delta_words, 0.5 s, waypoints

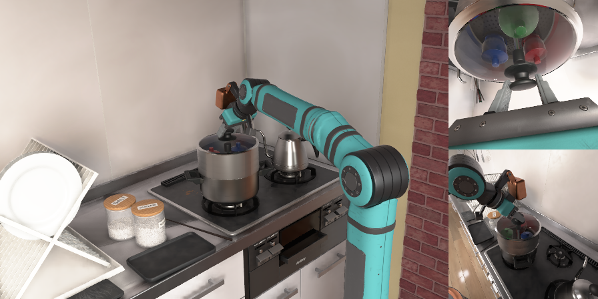R -19 580 1633, -42 73 54, -79 0 -61, 46. Camera 1711, -2 37 93, 100 5 0

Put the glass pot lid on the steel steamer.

R right 0 tipaway 0 open 24
